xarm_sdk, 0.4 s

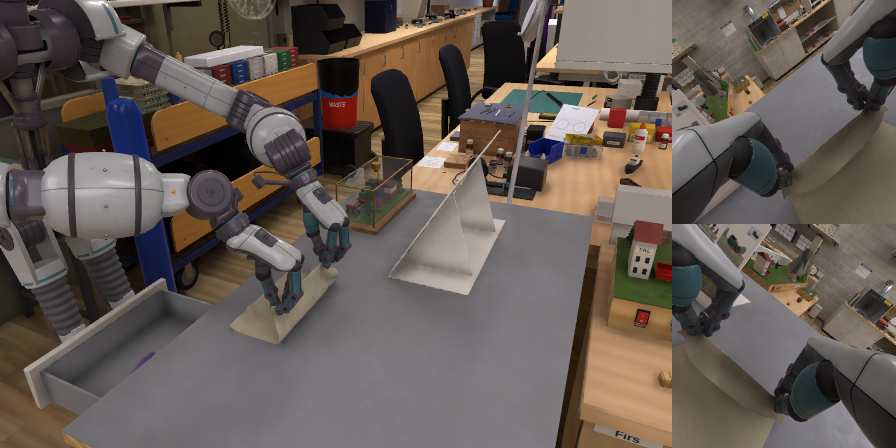R 799 -141 936, 0 0 -100, 99 15 0, 0, tips 22 44 155, 30 63 155, 6 60 154. L 800 51 934, 0 0 -100, -98 19 0, 0, tips 21 -49 153, 31 -64 155, 6 -60 154. Base. Camera 1278 -839 1506, -41 80 -44, 90 44 -3
right.set_servo_cartesian([799.1, -140.9, 936.1, 179.8, 0.2, 98.9])
right.set_gripper_position(0)
right.move_thumb(22.1, 44.5, 154.7)
right.move_index(30.1, 63.3, 155.1)
right.move_middle(5.9, 59.5, 154.0)
left.set_servo_cartesian([800.5, 51.0, 933.6, -179.9, -0.2, -100.9])
left.set_gripper_position(0)
left.move_thumb(20.7, -48.5, 153.5)
left.move_index(30.5, -63.9, 155.2)
left.move_middle(5.9, -60.0, 154.2)
base.move(0.0, 0.0, 0.0)

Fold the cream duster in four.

right.set_servo_cartesian([775.7, -140.8, 927.4, 179.9, 0.2, 98.9])
right.move_thumb(23.8, 72.2, 144.8)
right.move_index(28.7, 46.1, 148.4)
right.move_middle(6.8, 52.9, 150.9)
left.set_servo_cartesian([777.5, 51.8, 924.8, -180.0, -0.2, -100.9])
left.move_thumb(24.1, -72.1, 144.2)
left.move_index(28.6, -48.1, 148.2)
left.move_middle(6.6, -53.4, 150.7)
base.move(0.1, 0.0, 0.0)
